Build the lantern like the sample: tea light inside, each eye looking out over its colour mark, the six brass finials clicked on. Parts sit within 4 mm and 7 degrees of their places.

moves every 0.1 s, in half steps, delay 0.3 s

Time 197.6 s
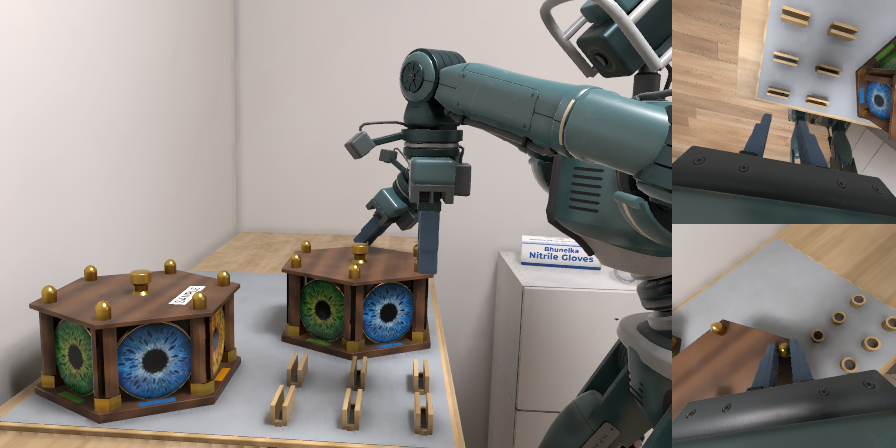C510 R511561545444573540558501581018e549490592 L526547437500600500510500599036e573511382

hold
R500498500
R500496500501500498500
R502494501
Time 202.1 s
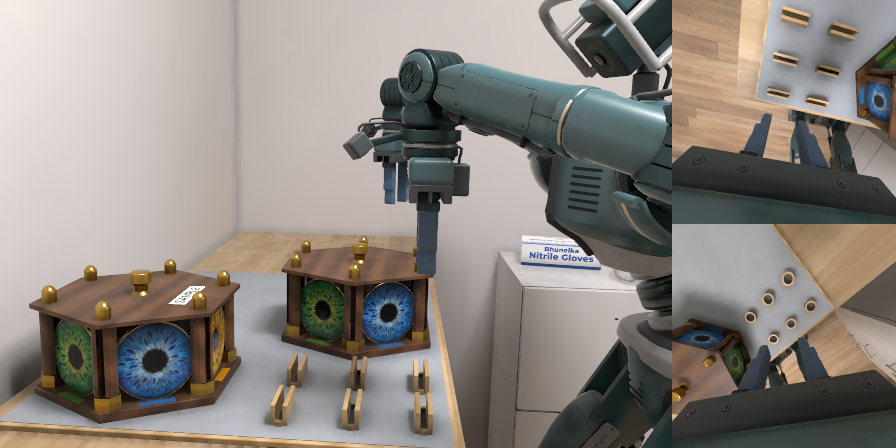C510 R530547582500600499558501582040e585502633 L526547437501600500510500599036e573511382

done
